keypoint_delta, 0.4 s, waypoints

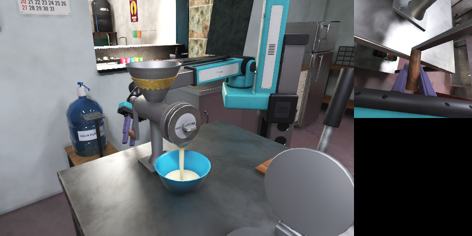R -208 434 849, -6 70 -71, -67 -55 -50, 26. Camera 445, 0 36 93, 100 1 0

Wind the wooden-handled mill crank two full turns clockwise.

R501500501526521519473476480
